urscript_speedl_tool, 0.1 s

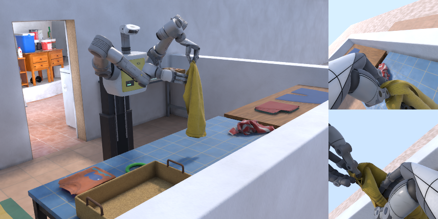R 122 350 1860, 93 26 25, 26 0 -97, 29, tips 15 27 134, 25 72 135, 7 72 135, -11 72 131. L 156 268 1851, 0 100 0, -96 0 -29, 0, tips 17 -43 134, 26 -55 136, 4 -52 135, -11 -51 131. Base. Camera 810, -1 28 96, 100 3 0

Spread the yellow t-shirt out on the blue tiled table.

speedl(in_tool([0.000, 0.000, 0.000, 0.00, 0.00, 0.00]), a=5) # right
rq_move(201) # right
set_thumb([0.000, 0.000, 0.000]) # right
set_index([0.000, -0.014, 0.000]) # right
set_middle([0.000, -0.017, 0.000]) # right
set_ring([0.000, -0.017, 0.000]) # right
speedl(in_tool([0.000, 0.000, 0.000, 0.00, 0.00, 0.00]), a=5) # left
rq_move(254) # left
set_thumb([0.000, 0.000, 0.000]) # left
set_index([0.000, 0.000, 0.000]) # left
set_middle([0.000, 0.000, 0.000]) # left
set_ring([0.000, 0.000, 0.000]) # left
set_base([0.000, 0.000, 0.00])
